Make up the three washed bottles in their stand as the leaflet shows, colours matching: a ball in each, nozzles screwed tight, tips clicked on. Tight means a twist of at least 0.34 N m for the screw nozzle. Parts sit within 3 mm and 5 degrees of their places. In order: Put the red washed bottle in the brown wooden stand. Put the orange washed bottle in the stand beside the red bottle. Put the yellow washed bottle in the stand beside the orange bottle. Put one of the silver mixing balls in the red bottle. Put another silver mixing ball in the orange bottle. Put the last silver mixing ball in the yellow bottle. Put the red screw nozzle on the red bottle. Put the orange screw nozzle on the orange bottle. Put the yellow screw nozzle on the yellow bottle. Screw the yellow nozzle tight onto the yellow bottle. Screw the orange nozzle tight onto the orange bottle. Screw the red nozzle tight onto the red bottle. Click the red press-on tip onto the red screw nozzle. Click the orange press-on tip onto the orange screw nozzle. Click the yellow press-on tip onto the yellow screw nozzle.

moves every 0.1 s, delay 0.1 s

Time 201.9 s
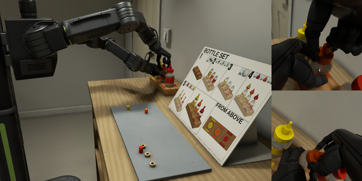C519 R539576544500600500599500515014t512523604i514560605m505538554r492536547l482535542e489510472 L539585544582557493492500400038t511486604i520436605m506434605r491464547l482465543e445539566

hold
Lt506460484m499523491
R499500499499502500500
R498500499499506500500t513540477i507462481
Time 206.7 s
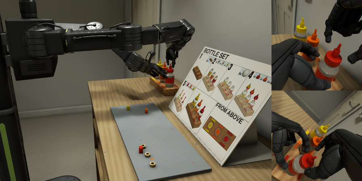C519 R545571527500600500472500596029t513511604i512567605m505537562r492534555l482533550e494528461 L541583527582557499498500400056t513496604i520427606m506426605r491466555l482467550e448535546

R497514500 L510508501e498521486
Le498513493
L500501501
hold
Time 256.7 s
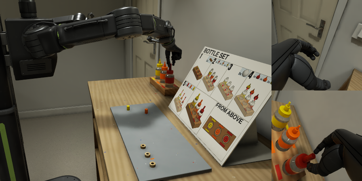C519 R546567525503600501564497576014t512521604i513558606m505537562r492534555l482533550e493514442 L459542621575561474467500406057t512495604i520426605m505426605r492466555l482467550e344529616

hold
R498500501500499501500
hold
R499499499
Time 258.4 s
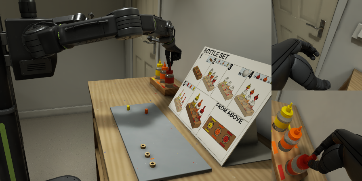C519 R545567526500600500564500577001t512528604i516546605m505537560r492534554l482533549e493515443 L459542621575561474467500406057t512495604i520426605m505426605r492466555l482467550e344529616

Rt502506498i498494497r500500498
Ri498493497m500500497r500500498l500500498
Rt503507498r500500498l500500498
Ri501493498m500500498r500500498
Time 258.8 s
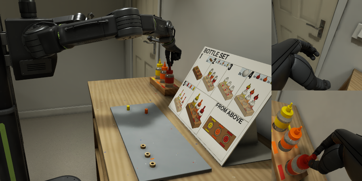C519 R545567526500600500564500577002t513527604i514546605m505537556r492534551l482533546e493515443 L459542621575561474467500406057t512495604i520426605m505426605r492466555l482467550e344529616

Rt501507498m500500498r500500498l500501498
hold
hold
Rm500500499r499501499l500501499
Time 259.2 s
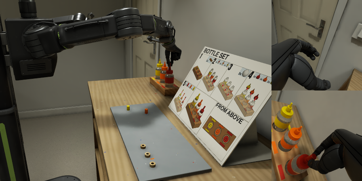C519 R545567526500600500564500577002t514527604i514547605m505537555r492534549l482534544e493515443 L459542621575561474467500406057t512495604i520426605m505426605r492466555l482467550e344529616

hold
R499501499
R499502499
R499502499r500501499
R499502499
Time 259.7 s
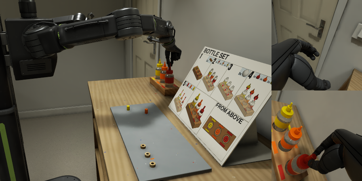C519 R545568526500600500564500577002t513528604i514547605m505537554r491535548l482535543e493515443 L459542621575561474467500406057t512495604i520426605m505426605r492466555l482467550e344529616

hold
Rt500508498i501492497
R500499499t501510497i502490496m500500499r500501500
R499497499t501512497i502489496
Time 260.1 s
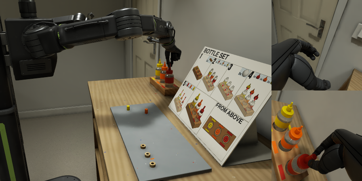C519 R545568526500600500564500577002t513527604i514546605m505537554r491536547l482535543e494515443 L459542621575561474467500406057t512495604i520426605m505426605r492466555l482467550e344529616

R499495499t501514496i502488495
R499495499t500508498i501493498m500501499r500500499l500500499
Rt500506498i501493498
hold
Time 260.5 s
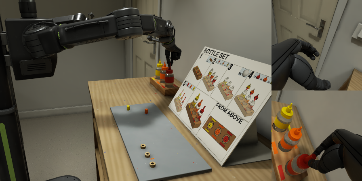C519 R545567526500600500564500577002t513528604i513547606m505538553r492536547l482535543e493515443 L459542621575561474467500406057t512495604i520426605m505426605r492466555l482467550e344529616

Rm500500501l500500501
Rt501507498r500500501
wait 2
R499500499t500504499i500497499
R499502499t499500500i500499500r500500499
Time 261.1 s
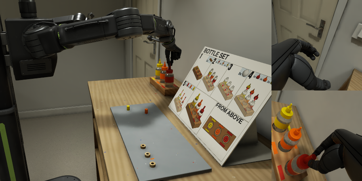C519 R545567526500600500564500577003t513527604i513546606m505538554r492536548l481535544e493514443 L459542621575561474467500406057t512495604i520426605m505426605r492466555l482467550e344529616

Rt500499500i500501500
Rt500498500i500501500
Rt501498500i500502500
R499497498500499500500t500498500i499503500
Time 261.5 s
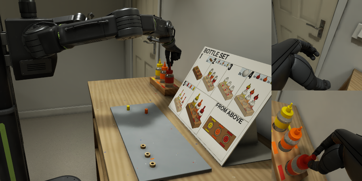C519 R545567526500600500564500577005t513525604i513548606m505538554r492536547l481535543e493515443 L459542621575561474467500406057t512495604i520426605m505426605r492466555l482467550e344529616

R499485498t500494500i499510499m500500502r500500502l500500501e499492502
R498472495t500495500m500499505r500499503l501498504
R492466484t500498500m500499504r500498504
R485469469r500499505l500499502
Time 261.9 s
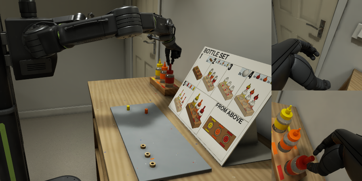C519 R545562526500600500563500577014t513520604i513557605m505537557r492535549l482534546e493511441 L459542621575561474467500406057t512495604i520426605m505426605r492466555l482467550e344529616

R478487455500501500500m500499503l500500501
R474506446m500499503r500501503l500500501
R471521442m500499503r500500502e483508442
R470528441500501501500m500500502l500500501
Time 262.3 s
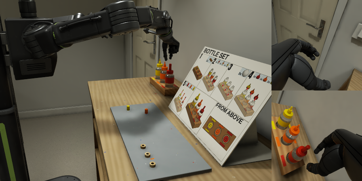C519 R538559512501600501564499577014t513521604i512558605m505536561r492535554l482533548e488511424 L459542621575561474467500406057t512495604i520426605m505426605r492466555l482467550e344529616

R470529441l500500501
R470530441l500500501
R470530440r500500501l501500501
R469530440499501501500
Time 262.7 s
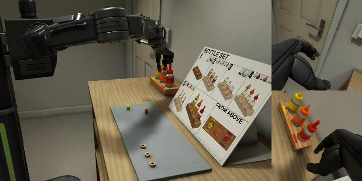C519 R528569490501600501565499576014t513521604i512558605m505536562r492534555l482533549e480517404 L459542621575561474467500406057t512495604i520426605m505426605r492466555l482467550e344528616

R469530440
R469530441l500500501
R470530442
R472529445
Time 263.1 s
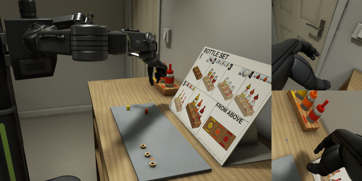C519 R519578473501600501565499576014t513521604i512558605m505536562r492534556l482533550e465527388 L459542621575561474467500406057t512495604i520426605m505426605r492466555l482467550e344528616

R477528457500501501500
R484525470
R491518484
hold
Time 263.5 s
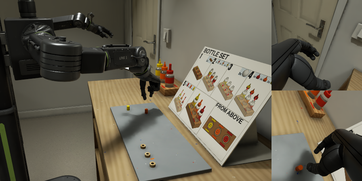C519 R512587459500600501566499575014t513521604i512558605m505536562r492534556l482533550e454533381 L459542620575561474467500406057t512495604i520426605m505426605r492466555l482467550e344528616

hold
hold
hold
R499513500
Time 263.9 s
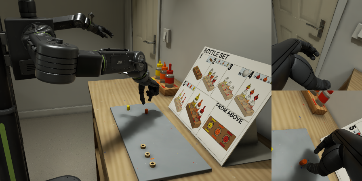C519 R512588458500600501566500575014t513521604i512558605m505536562r492534556l482533550e453533381 L459542621575561474467500406057t512495604i520426605m505426605r492466555l482467550e344528616

R499526501499500500500
R499531501
R499526500
R499515500
